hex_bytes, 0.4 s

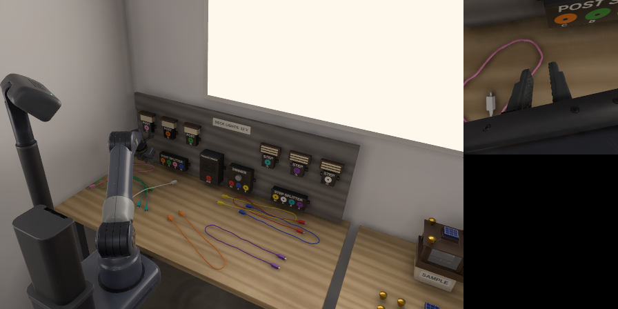R -402 959 1599, 14 88 46, 95 0 -30, 24. Base. Camera 1037, 2 49 87, 100 -4 0

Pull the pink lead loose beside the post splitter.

7726F46F290C7196099DB800800800
